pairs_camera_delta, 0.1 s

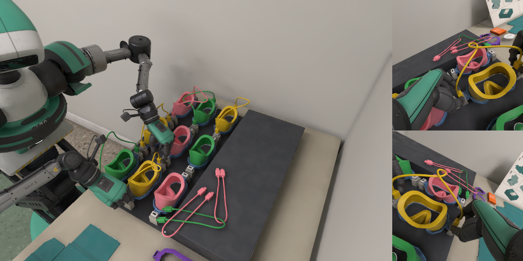R -224 214 859, 13 56 82, 87 33 -37, 1, tips 18 36 124, 16 60 125, 6 44 65, -10 43 58, -22 41 53. L -133 101 972, -14 87 48, -86 -34 37, 7, tips 16 -32 124, 16 -62 125, 7 -45 63, -10 -43 56, -22 -41 51. Base. Camera 740, 0 -74 -67

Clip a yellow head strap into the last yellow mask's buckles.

R: position x=+0 y=+3 z=+4 grip=-1 thumb thumb_x=+2 thumb_y=+30 thumb_z=-15 index index_x=+6 index_y=-30 index_z=-15 middle middle_x=+0 middle_y=+0 middle_z=-2 ring ring_x=-1 ring_y=+0 ring_z=-1 little little_x=+0 little_y=+1 little_z=-1 | L: position x=+2 y=-19 z=-15 grip=-1 thumb thumb_x=+0 thumb_y=+0 thumb_z=+0 index index_x=+0 index_y=+1 index_z=+0 middle middle_x=+0 middle_y=+0 middle_z=+0 ring ring_x=+0 ring_y=+0 ring_z=+0 little little_x=+1 little_y=+1 little_z=+1 | base forward=+0 left=+0 turn_left=+0.0
